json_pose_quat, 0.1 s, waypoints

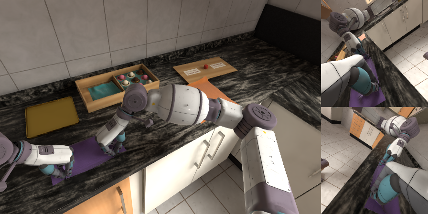R 643 -67 21, -1 1 -100, -7 100 1, 0, tips 22 47 152, 25 65 154, 8 56 78. L 629 110 22, 1 0 -100, -7 100 0, 0, tips 21 -46 154, 25 -65 155, 9 -56 79. Base. Camera 226 -8 662, 61 -38 -70, -47 -88 7
{"right": {"position": [0.643, -0.067, 0.021], "rotation": [0.003, 0.035, -0.999, -0.003], "gripper": 0.000, "thumb": [0.022, 0.047, 0.152], "index": [0.025, 0.065, 0.154], "middle": [0.008, 0.056, 0.078]}, "left": {"position": [0.629, 0.110, 0.022], "rotation": [0.006, -0.033, 0.999, 0.001], "gripper": 0.000, "thumb": [0.021, -0.046, 0.154], "index": [0.025, -0.065, 0.155], "middle": [0.009, -0.056, 0.079]}, "base": [0.000, 0.000, 0.000]}

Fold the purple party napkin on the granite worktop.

{"right": {"position": [0.644, -0.070, 0.021], "rotation": [0.003, 0.034, -0.999, 0.000], "thumb": [0.022, 0.040, 0.152], "index": [0.024, 0.075, 0.154], "middle": [0.008, 0.054, 0.087]}, "left": {"position": [0.629, 0.115, 0.019], "rotation": [0.004, -0.035, 0.999, 0.000], "thumb": [0.022, -0.043, 0.152], "index": [0.024, -0.073, 0.155], "middle": [0.009, -0.054, 0.088]}}
